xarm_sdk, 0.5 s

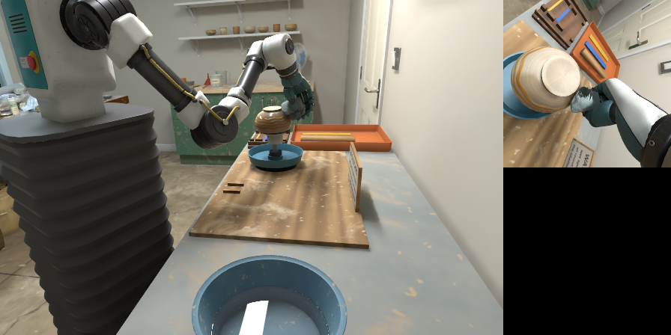R 488 -390 192, -8 -34 -94, 94 30 -19, 0, tips 15 47 121, 23 59 125, 4 56 125, -13 51 122, -28 54 109. Base. Camera -406 -890 412, 73 58 -36, 60 -80 -5
arm.set_servo_cartesian([488.5, -390.2, 192.2, -168.8, 17.2, 110.9])
arm.set_gripper_position(0)
arm.move_thumb(15.4, 46.6, 121.1)
arm.move_index(22.5, 58.8, 125.4)
arm.move_middle(4.2, 55.9, 125.1)
arm.move_ring(-12.7, 51.4, 121.9)
arm.move_little(-27.9, 53.7, 109.3)
base.move(0.0, 0.0, 0.0)

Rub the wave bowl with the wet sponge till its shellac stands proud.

arm.set_servo_cartesian([536.6, -380.9, 160.9, -168.8, 8.2, 123.7])
arm.move_thumb(18.2, 66.7, 110.8)
arm.move_index(20.2, 41.3, 118.4)
arm.move_middle(4.4, 48.0, 121.2)
base.move(-0.2, -0.1, 0.0)
